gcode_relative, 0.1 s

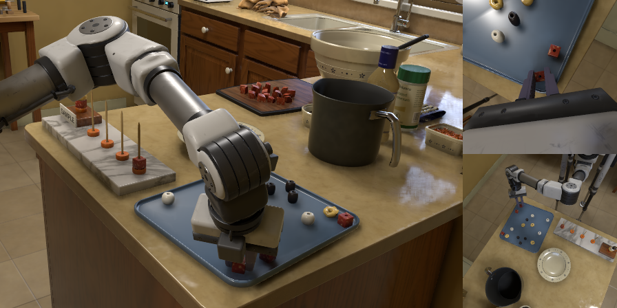R 607 -306 23, 39 25 -88, 53 -85 -1, 18. Camera 142 -720 466, 66 63 -41, 71 -70 7

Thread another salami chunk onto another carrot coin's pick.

G91 G1 X0.4 Y1.9 Z10.0 A0.0 B0.0 C0.0 S13.7
